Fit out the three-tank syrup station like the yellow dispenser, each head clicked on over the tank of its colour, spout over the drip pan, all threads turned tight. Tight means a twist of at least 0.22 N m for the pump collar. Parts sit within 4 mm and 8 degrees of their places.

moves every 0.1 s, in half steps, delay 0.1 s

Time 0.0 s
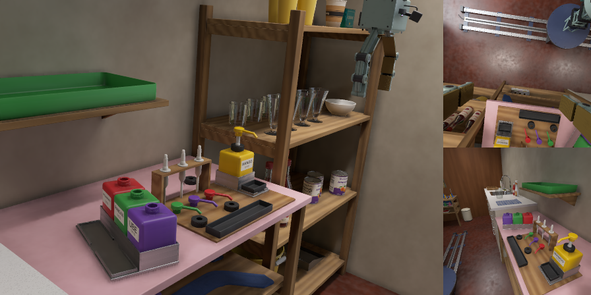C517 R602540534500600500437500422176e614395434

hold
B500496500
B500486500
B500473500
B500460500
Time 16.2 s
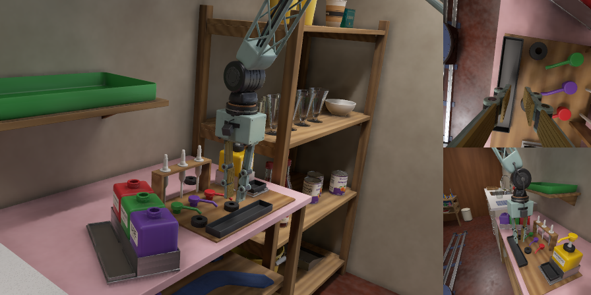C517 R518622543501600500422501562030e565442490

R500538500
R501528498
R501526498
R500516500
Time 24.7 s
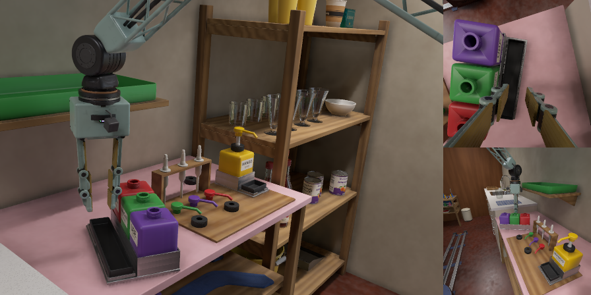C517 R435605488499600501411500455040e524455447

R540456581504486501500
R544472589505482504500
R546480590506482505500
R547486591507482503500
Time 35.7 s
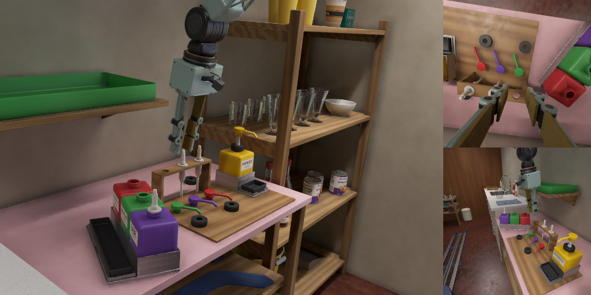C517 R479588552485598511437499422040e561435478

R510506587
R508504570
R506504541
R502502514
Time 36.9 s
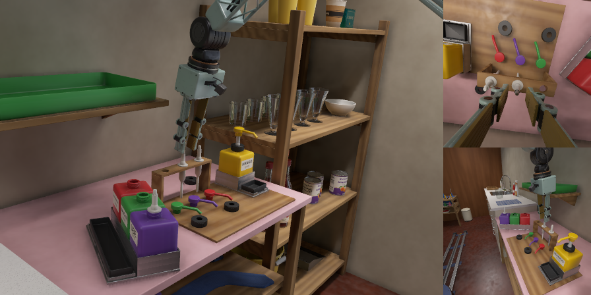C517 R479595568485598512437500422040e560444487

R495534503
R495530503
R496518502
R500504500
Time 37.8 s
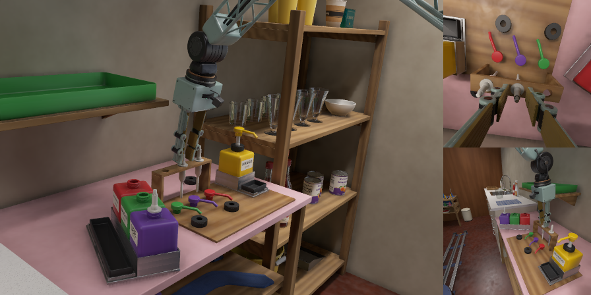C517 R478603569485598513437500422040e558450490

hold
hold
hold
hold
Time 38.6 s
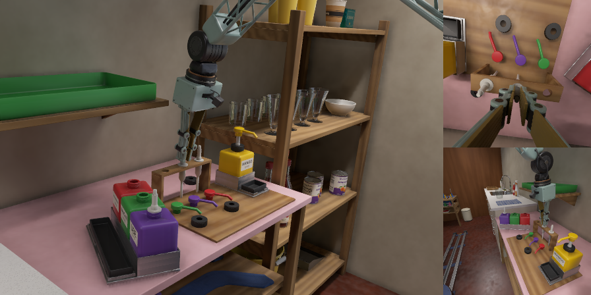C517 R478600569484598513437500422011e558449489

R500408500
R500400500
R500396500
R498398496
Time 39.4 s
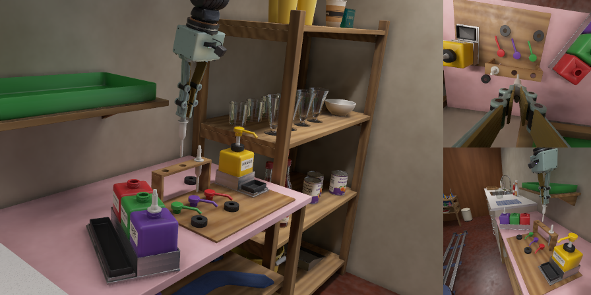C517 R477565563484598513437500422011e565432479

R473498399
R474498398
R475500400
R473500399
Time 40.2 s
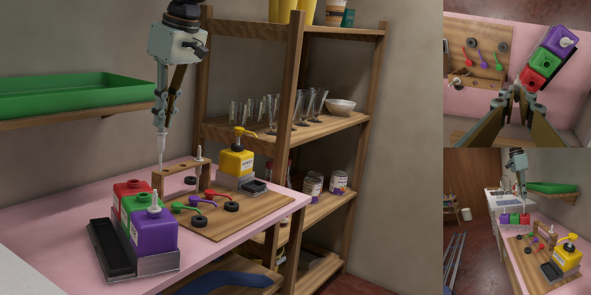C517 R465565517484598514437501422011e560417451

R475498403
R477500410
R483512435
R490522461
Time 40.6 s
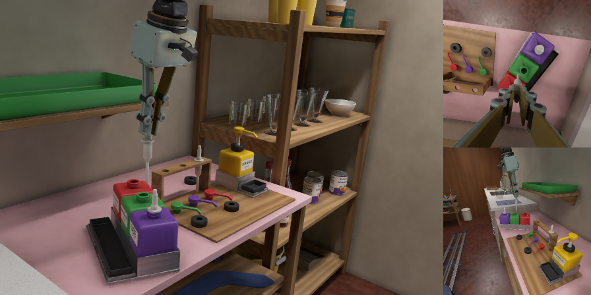C517 R460565500485598514437501422011e559414443

R496518486
R500506497
hold
hold
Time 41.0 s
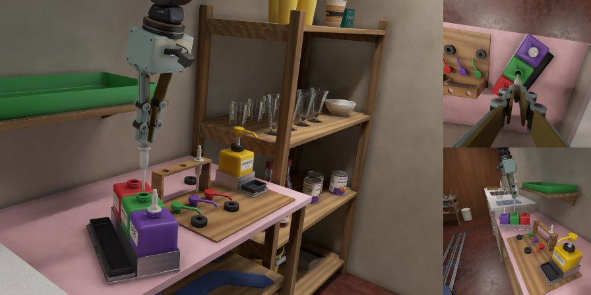C517 R460567497485598513437500422011e557415441

R500520500
R500540500
R498562499
R501566498
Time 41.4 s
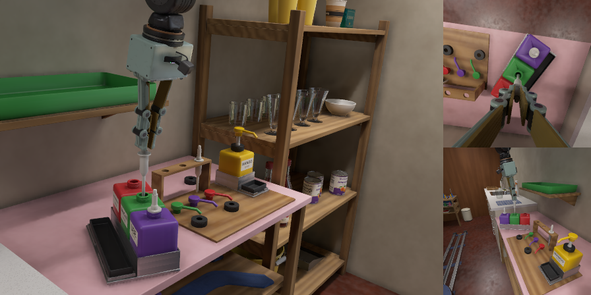C517 R459573497485598512437500422011e555417442

R501562498
R500554500
R500546500
R502546501
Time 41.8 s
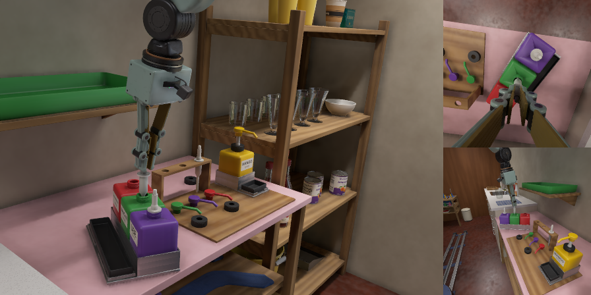C517 R460587497485598512437500422011e549424446

R500546500
R500542500
R500536500
R500528500
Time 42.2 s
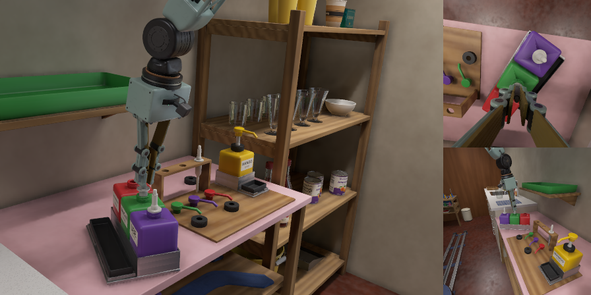C517 R460596497485598512437500422011e546428447

R500512500
hold
hold
hold
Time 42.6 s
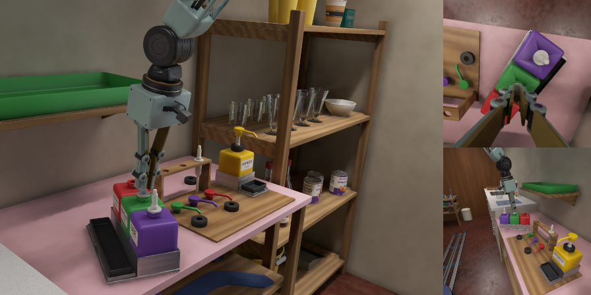C517 R460598497484598513437500422011e545430448

R500500500500500500529
hold
hold
hold
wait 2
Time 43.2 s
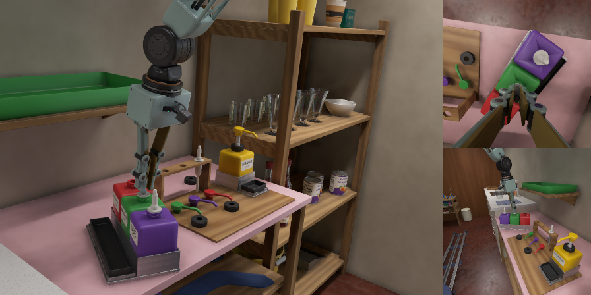C517 R460598497484598513437500422016e545430448

hold
hold
R500486500
R500458500
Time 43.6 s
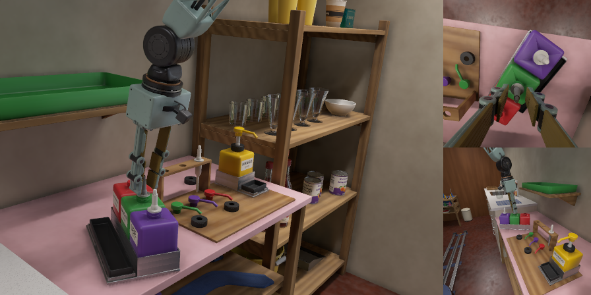C517 R460597497485598513437500422040e545429448

R505438509
R510438529
R520460555
R529480579
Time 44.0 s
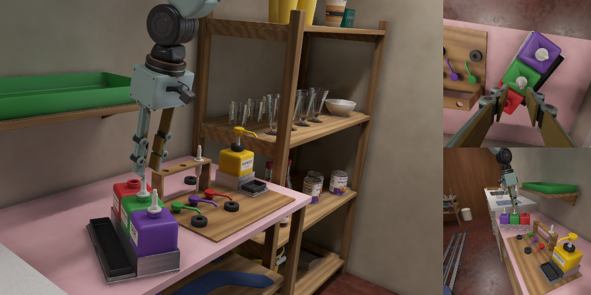C517 R461586501484598513437500422040e550424447

R536496593
R537506598
R539506598
R537504598
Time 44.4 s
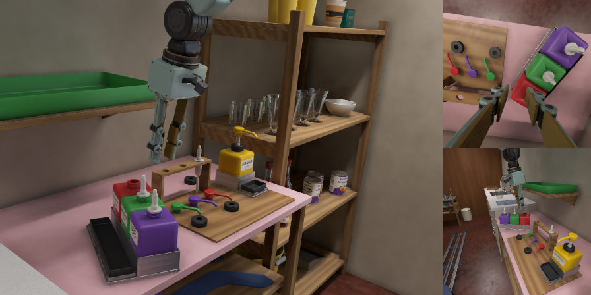C517 R469585520485598512437499422040e555425457

R538506597
R538506597
R539506598
R537504598
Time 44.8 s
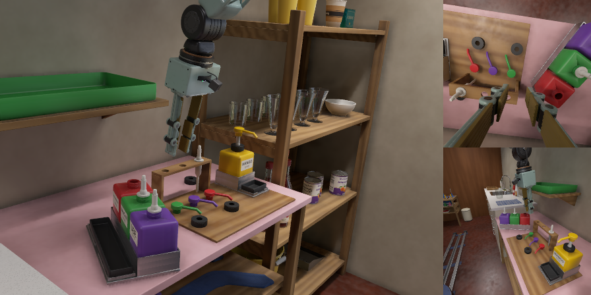C517 R477586541484598511437499422040e559430470

R535508597
R538506597
R539506598
R538506597
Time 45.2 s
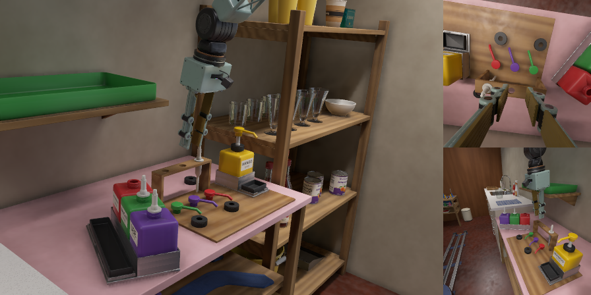C517 R485588562485598511437499422040e564436482

R533504590
R528504577
R520504552
R510502523
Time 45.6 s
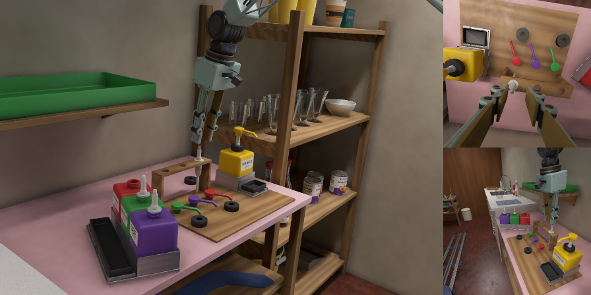C517 R492589581484598511437499422040e569444494

hold
R498498499
hold
hold
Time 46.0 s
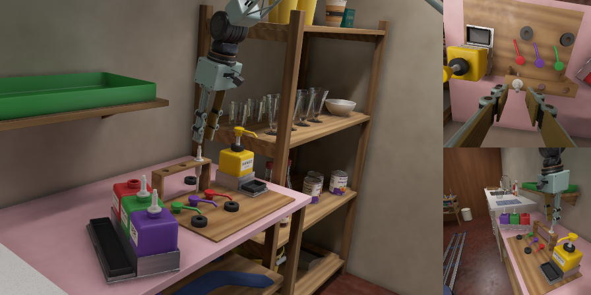C517 R492588582484598512437500422040e569443494

R496522502
R493544505
R491556505
R492548504
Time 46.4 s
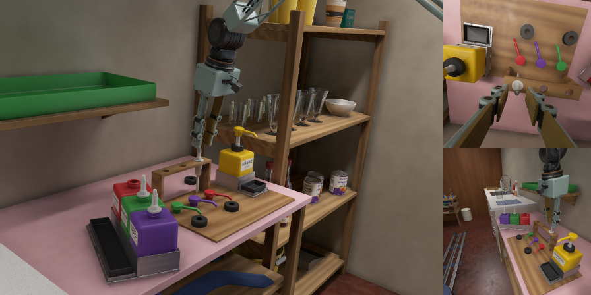C517 R491595583485598512437500422040e567446495

R493536505
R493530505
R499516502
hold
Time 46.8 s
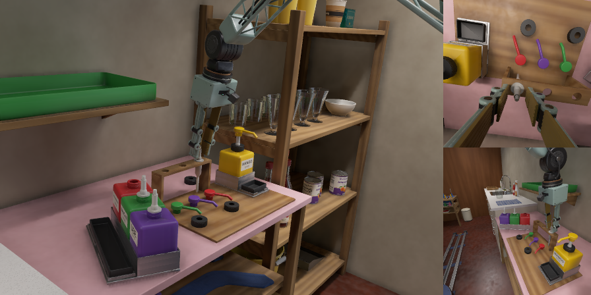C517 R490602583485598512437500422040e565452498

hold
hold
R500500500500500500460
hold
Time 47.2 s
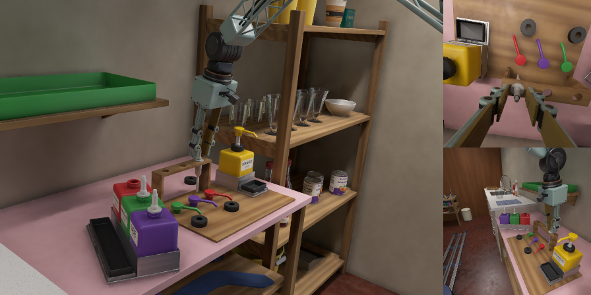C517 R490602583485598513437500422039e565452498

hold
hold
hold
hold
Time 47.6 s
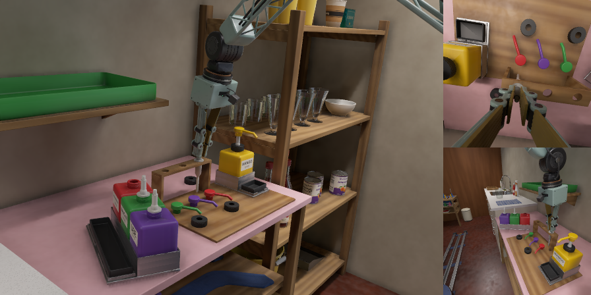C517 R490602583485598513437500422012e565452498

R500494500
R500466500
R500434500
R500408500
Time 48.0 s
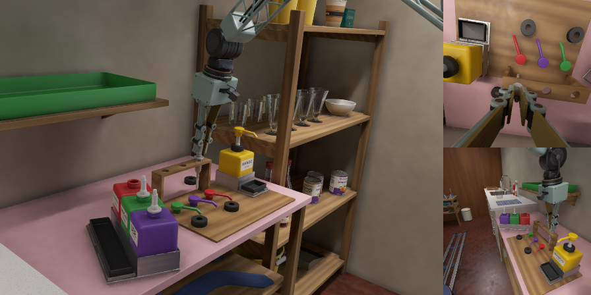C517 R490598583484598513437500422011e565451497

R499398502
R498394499
R498396496
R488416480
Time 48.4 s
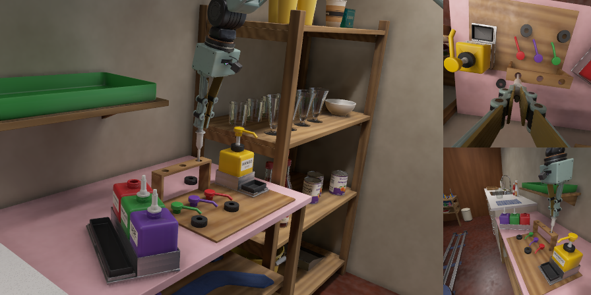C517 R490576583484598513437500422011e570441492

R477440461
R459470436
R448490418
R444500409
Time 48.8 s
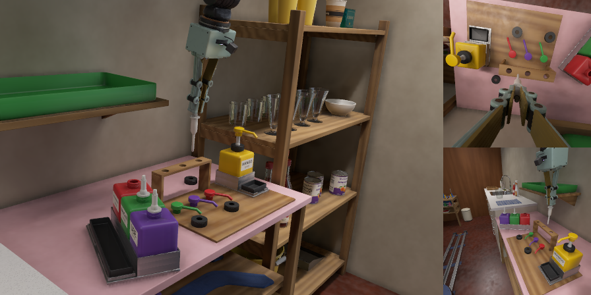C517 R484565573484598513437500422011e570433485

R444498407
R444498409
R443500408
R443500408
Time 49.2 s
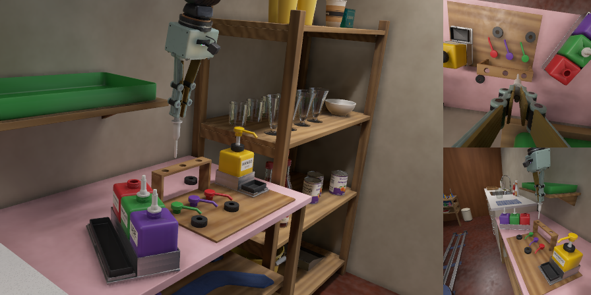C517 R472565554485598514437501422011e563429473

R446498408
R444498409
R444500409
R446500411
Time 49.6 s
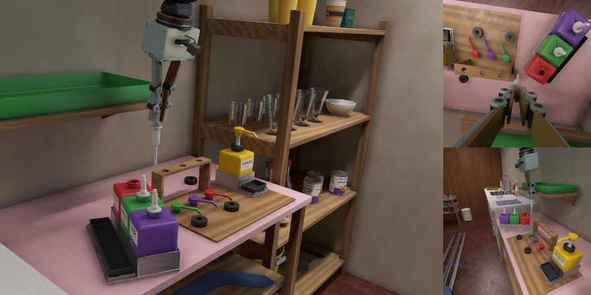C517 R460564534485598514437501422011e557426462

R451502417
R463510440
R478520467
R490518487
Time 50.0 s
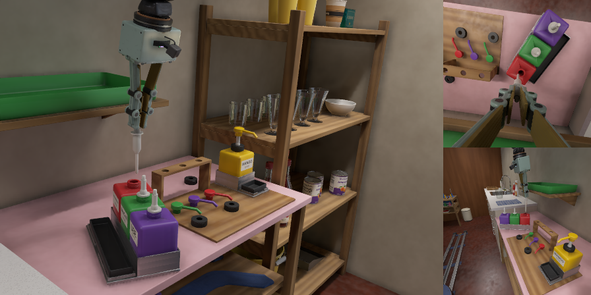C517 R450567518485598514437501422011e550426453

hold
hold
hold
R500520500
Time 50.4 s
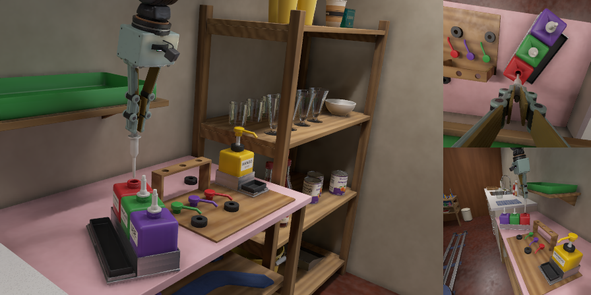C517 R450567518484598513437500422011e550427453

R500540500
R499562502
R501566498
R501562498
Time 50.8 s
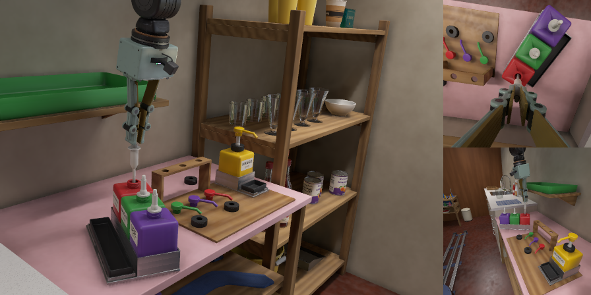C517 R450579518485598512437500422011e547432456

R500554500
R500546500
R500546500
R500546500
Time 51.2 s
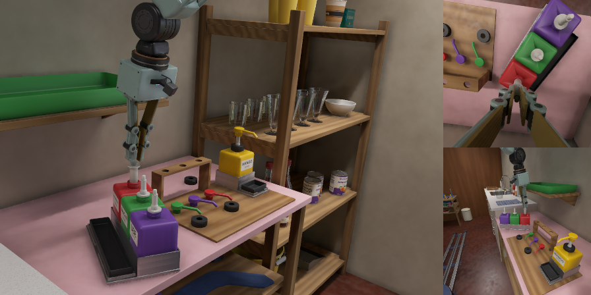C517 R450589518485598512437500422011e544435457

R500540500
R500536500
R503528500
R500514500
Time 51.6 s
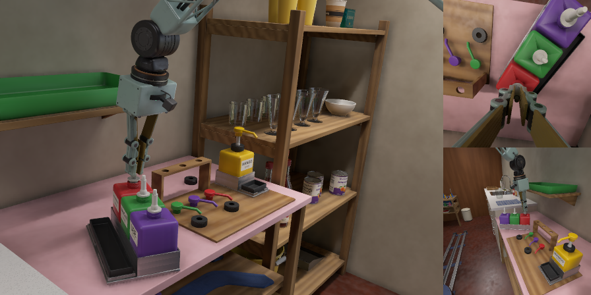C517 R450598518485598512437500422011e541441459

R500502500
hold
hold
R500502500500500500540
R500502500500500500540
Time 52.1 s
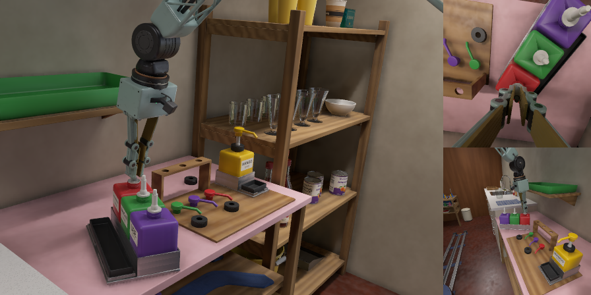C517 R450598518484598513437500422011e541441459

R500502500498500499540
R500500500498500499538
R500498500500500500500
hold
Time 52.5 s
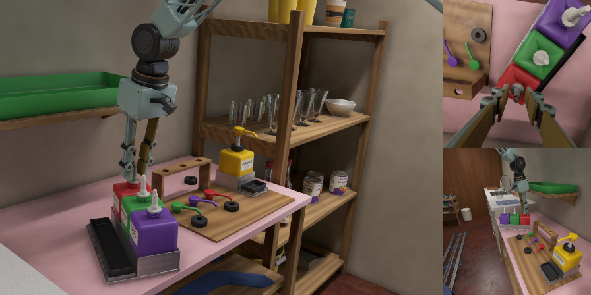C517 R450598518485598512437500422044e541441459

hold
hold
R500484500
R500454500497500498500
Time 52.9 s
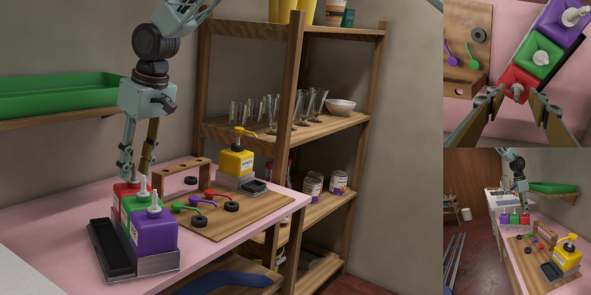C517 R450598518485598512437500422055e541441459

R515436504497500495500
R537438512495500493500
R563468517493500492500
R587500523493500492500
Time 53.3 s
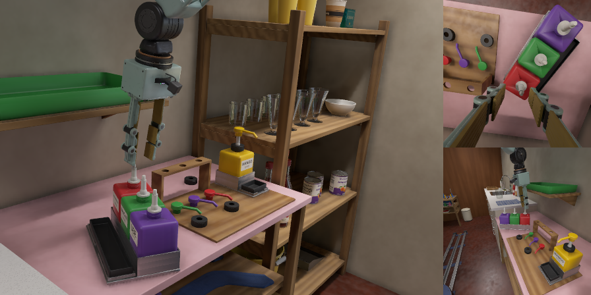C517 R457585520488599510437500422055e547433459

R592538525493500492500
R585564522493500492500
R575580519495500491500
R567586518495500491500
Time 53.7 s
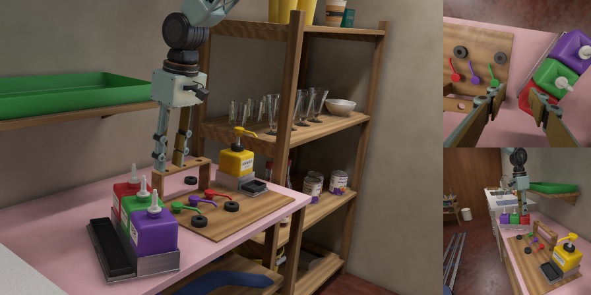C517 R473595524492600506437499422055e552433465

R567586518495500491500
R569586517493502492500
R563578514495502493500
R551564513498500493500
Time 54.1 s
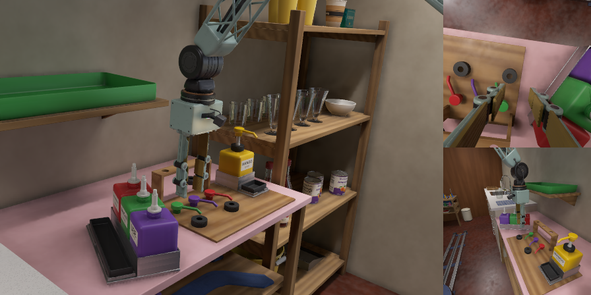C517 R489615528498600501437499422055e551443476

R537544509
R515520504500500497500
hold
hold
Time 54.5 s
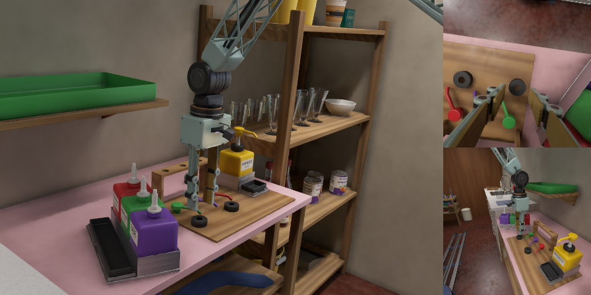C517 R494621529500600500437500422055e551446480

hold
hold
R500522500
R500544500
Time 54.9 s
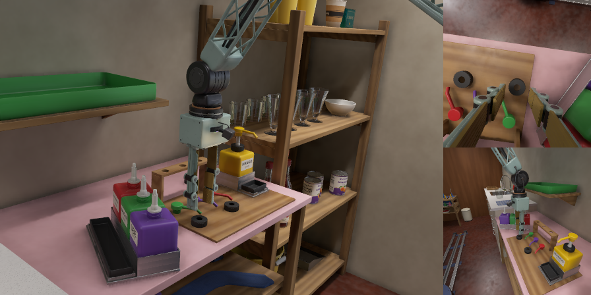C517 R494622529500600500437500422054e551447480

R500554500
R500546500
R501538498
R500532500
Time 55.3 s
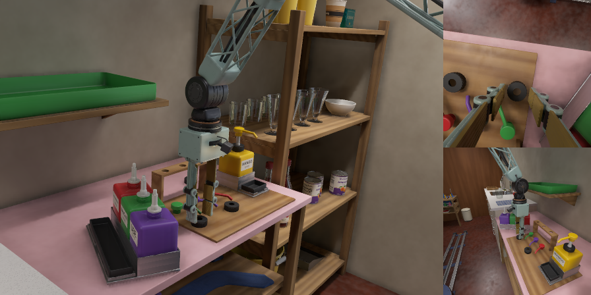C517 R494633529500600500437500422055e547454483

R501514498
R500504500
hold
hold
R500500500500500500460
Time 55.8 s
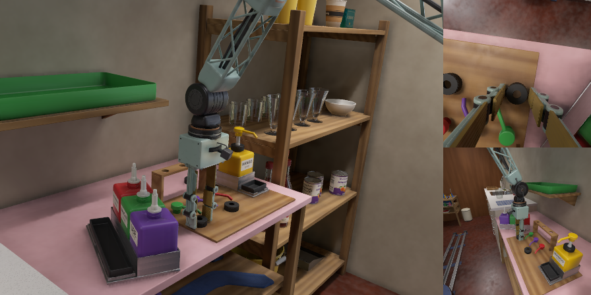C517 R494635529500600500437500422055e547456483

R500500500500500500460
R500500500500500500460
R500500500500500500460
R500500500500500500490
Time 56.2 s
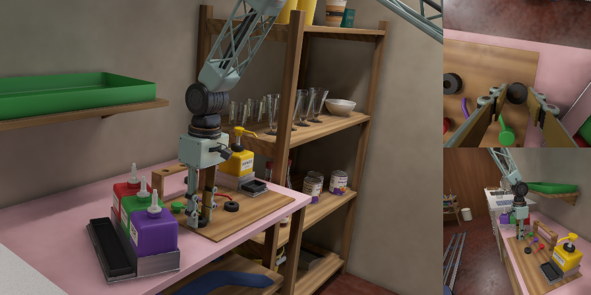C517 R494635529500600500437500422045e547456483

R500500500500500500490
R500484500500500500490
R500454497
R496434492500492500500
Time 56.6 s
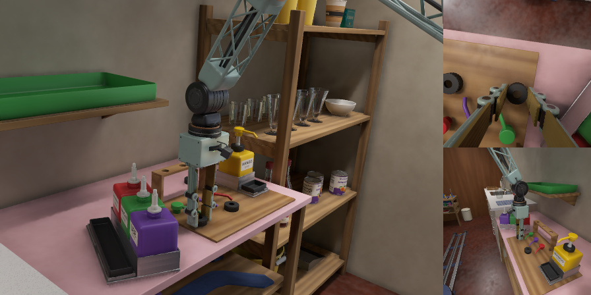C517 R494633529500600500437500422045e547455483

R492434484498476499500
R489448476498456499500
R484456469498438499500
R482458465498428499500
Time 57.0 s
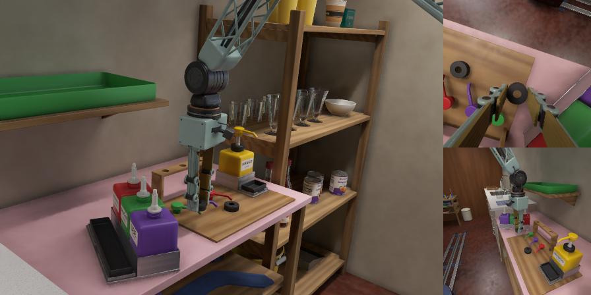C517 R491619524499600500464500407045e550444476

R480458461500424497500
R480458458500424500500
R480458458500424500500
R481458459498424499500
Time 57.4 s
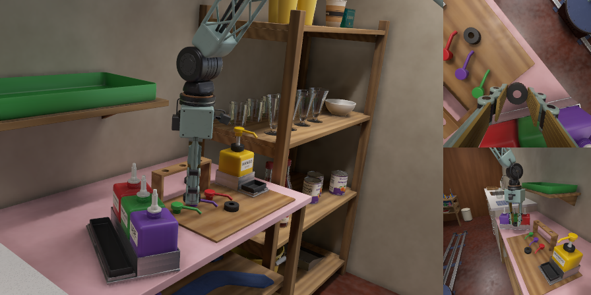C517 R487609515500600501520501402045e550437467

R480458458498424499500
R480458458498424499500
R480458458498422499500
R480458458498422499500
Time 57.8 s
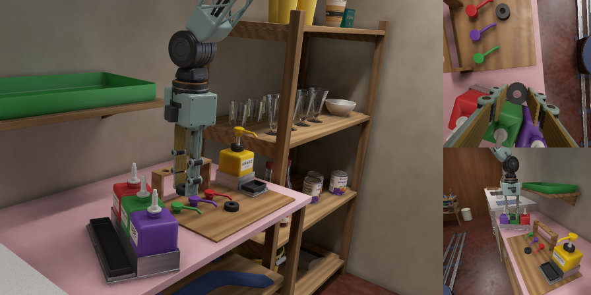C517 R483601508500600501565501424045e550432462

R481456459497424500500
R480458458497424500500
R481458459498424499500
R480462458498422499500
